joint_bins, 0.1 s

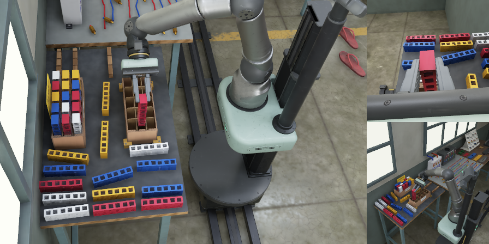R joints -37 18 -48 115 73 90 47, 465 166 1028, -2 89 -45, 100 3 3, 22. Torso joints 408. Base. Camera 562 994 2093, -16 -56 -81, -98 15 9

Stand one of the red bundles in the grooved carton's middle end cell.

129 128 128 129 130 128 127 40 128 128 128 128
